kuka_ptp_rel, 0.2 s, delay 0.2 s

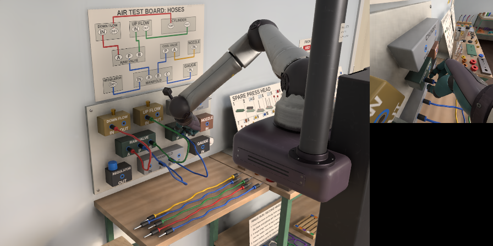R joints 34 79 49 96 50 -75 2, 634 -92 1055, 59 0 -81, 0 -100 0, 8, tips 11 32 123, 15 65 125, 7 45 63, -10 43 56, -22 41 51. Torso joints 965. Base. Camera -405 790 1604, 71 -62 -35, -66 -75 0

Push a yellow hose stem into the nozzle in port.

PTP_REL {A1 3.58, A2 -3.56, A3 0.16, A4 3.03, A5 1.52, A6 4.83, A7 -6.83}
GRIP(10.3)
SET_index({index_x 0.9, index_y -0.2, index_z -0.1})
SET_middle({middle_x -0.9, middle_y 2.5, middle_z 2.6})
SET_ring({ring_x 0.1, ring_y -0.7, ring_z 5.2})
SET_little({little_x 0.4, little_y -1.6, little_z 3.6})
